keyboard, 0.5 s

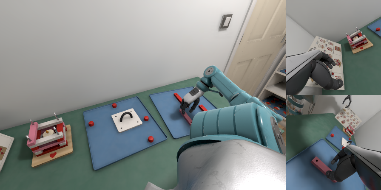R 236 509 526, 0 100 0, -95 0 -30, 14, tips 14 26 124, 15 67 125, 7 44 74. L -385 335 65, 0 100 0, 77 0 -64, 50, tips 15 -14 124, 21 -79 125, 4 -79 125. Base. Head -59 37. Camera 560, 0 60 80, 100 0 0

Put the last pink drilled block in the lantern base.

R> d1 f28 s2 L> x1
